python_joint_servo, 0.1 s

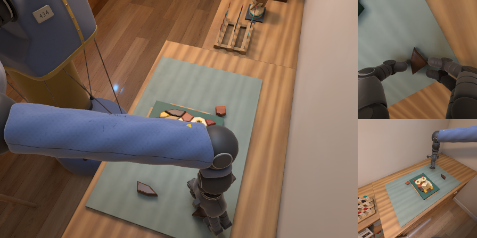R joints 106 32 -119 71 -75 19 159, 940 -329 42, -1 0 -100, 86 -50 -1, 42, tips 0 -33 158, 15 32 160, -15 31 159. Torso joints 610. Base. Camera 980 -578 893, -26 49 -83, 88 47 0
arm.servo_j([1.847, 0.554, -2.072, 1.243, -1.311, 0.334, 2.770])
arm.gripper.move(0.042)
arm.move_thumb(0.000, -0.033, 0.158)
arm.move_index(0.015, 0.032, 0.160)
arm.move_middle(-0.015, 0.031, 0.159)
torso.move(0.610)
base.move(0.000, 0.000, 0.000)

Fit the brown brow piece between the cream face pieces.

arm.servo_j([1.837, 0.555, -2.071, 1.247, -1.305, 0.319, 2.783])
arm.gripper.move(0.037)
arm.move_thumb(0.000, -0.031, 0.158)
arm.move_index(0.015, 0.030, 0.160)
arm.move_middle(-0.015, 0.030, 0.160)
